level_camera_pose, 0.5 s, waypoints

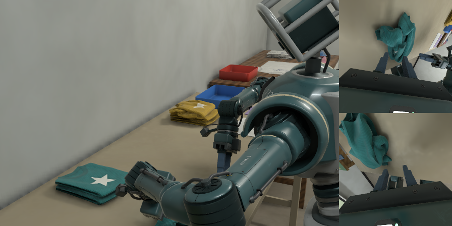R 169 583 1210, -12 88 -46, 41 47 78, 40. L 4 573 992, 31 71 63, 30 -70 64, 38. Base. Camera 676, 0 30 95, 100 0 0
R542646553488588454541547578040 L501643498531571563530430564038 B500500500

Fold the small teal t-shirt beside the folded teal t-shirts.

L506645505535561571526421556038
